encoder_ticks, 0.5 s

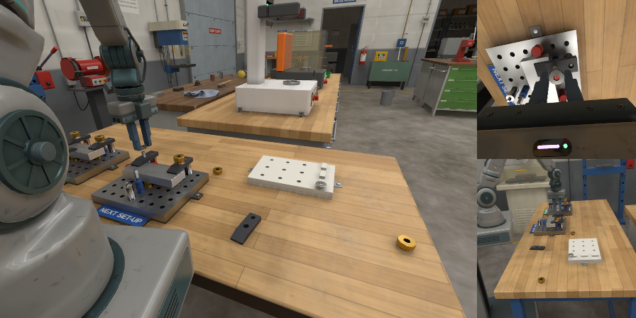R joints -10 25 5 120 -4 34 -51, 473 105 112, 1 0 -100, 93 -36 1, 25. Torso joints 542. Base. Camera -71 -238 342, 89 13 -44, 13 -99 -3
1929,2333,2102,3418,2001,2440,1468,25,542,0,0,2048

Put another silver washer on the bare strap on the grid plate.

1927,2339,2107,3418,2000,2432,1464,0,542,0,0,2048
